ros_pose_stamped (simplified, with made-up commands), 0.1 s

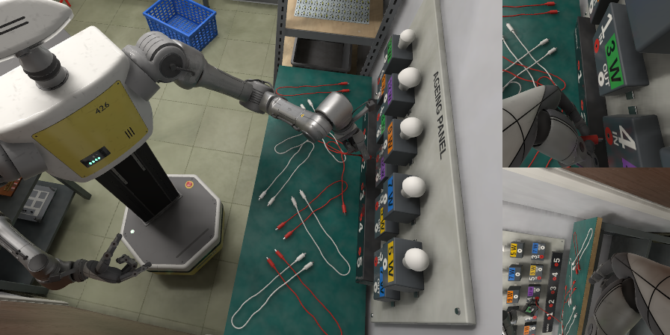R 294 -151 928, 3 97 22, 86 8 -50, 74, tips 9 -10 133, 17 112 134, 7 47 80, -10 43 71. L 594 562 1003, 83 -6 -56, 44 -56 71, 0, tips 18 -39 123, 19 -61 124, 7 -49 67, -11 -46 60. Base. Camera 691 -6 1868, -34 29 -90, 69 72 -2
right_pose: {position: {x: 0.2938, y: -0.1509, z: 0.9281}, orientation: {x: -0.547, y: -0.298, z: -0.399, w: 0.673}}
right_gripper: {position: 0.0737}
right_thumb: {thumb_x: 0.0087, thumb_y: -0.0102, thumb_z: 0.1330}
right_index: {index_x: 0.0169, index_y: 0.1123, index_z: 0.1339}
right_middle: {middle_x: 0.0066, middle_y: 0.0472, middle_z: 0.0801}
right_ring: {ring_x: -0.0105, ring_y: 0.0431, ring_z: 0.0712}
left_pose: {position: {x: 0.5942, y: 0.5620, z: 1.0033}, orientation: {x: 0.784, y: 0.404, z: 0.403, w: 0.243}}
left_gripper: {position: 0.0000}
left_thumb: {thumb_x: 0.0178, thumb_y: -0.0393, thumb_z: 0.1227}
left_index: {index_x: 0.0188, index_y: -0.0615, index_z: 0.1238}
left_middle: {middle_x: 0.0069, middle_y: -0.0490, middle_z: 0.0674}
left_ring: {ring_x: -0.0107, ring_y: -0.0464, ring_z: 0.0599}
base: {forward: 0.0000, left: 0.0000, turn_left: 0.000}

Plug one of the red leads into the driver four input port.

right_pose: {position: {x: 0.2937, y: -0.1509, z: 0.9281}, orientation: {x: -0.547, y: -0.298, z: -0.399, w: 0.674}}
right_gripper: {position: 0.0739}
right_thumb: {thumb_x: 0.0088, thumb_y: -0.0099, thumb_z: 0.1331}
right_middle: {middle_x: 0.0066, middle_y: 0.0475, middle_z: 0.0800}
right_ring: {ring_x: -0.0103, ring_y: 0.0433, ring_z: 0.0715}
left_pose: {position: {x: 0.5962, y: 0.5633, z: 1.0021}, orientation: {x: 0.779, y: 0.414, z: 0.406, w: 0.238}}
left_thumb: {thumb_x: 0.0193, thumb_y: -0.0539, thumb_z: 0.1168}
left_index: {index_x: 0.0209, index_y: -0.0482, index_z: 0.1174}
left_middle: {middle_x: 0.0069, middle_y: -0.0487, middle_z: 0.0675}
left_ring: {ring_x: -0.0106, ring_y: -0.0464, ring_z: 0.0598}
base: {forward: 0.0000, left: -0.0001, turn_left: -0.001}
